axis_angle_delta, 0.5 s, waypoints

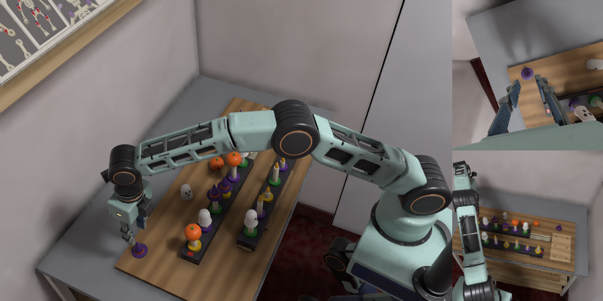R 606 373 126, 12 1 -99, 12 -99 0, 41. Base. Camera 90 715 1035, 38 -57 -73, -84 -54 -1

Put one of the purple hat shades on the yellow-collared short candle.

position: 0.7 0.3 -8.2; rotation: 0.35 -0.81 0.48 1.2
base: 0.0 0.0 0.0
